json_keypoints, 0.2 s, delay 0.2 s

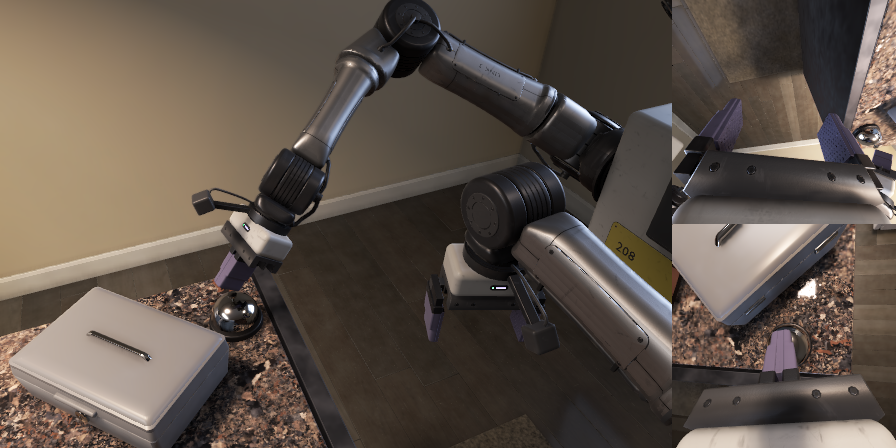R 683 -244 89, 64 11 -76, 18 -98 0, 0. L 446 18 160, 2 -4 -100, 93 -37 3, 94. Camera 769 344 633, -32 -73 -61, -92 40 0
{"right": {"points": [606.5, -257.8, 180.5, 681.0, -234.5, 88.8, 684.6, -254.2, 88.9]}, "left": {"points": [444.4, 22.0, 280.4, 499.2, -3.2, 162.0, 393.2, 38.7, 158.9]}}

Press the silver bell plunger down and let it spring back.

{"right": {"points": [575.7, -263.3, 249.5, 646.8, -220.3, 157.8, 657.5, -279.3, 158.0]}, "left": {"points": [444.8, 21.6, 280.8, 499.6, -3.6, 162.5, 393.6, 38.3, 159.3]}}
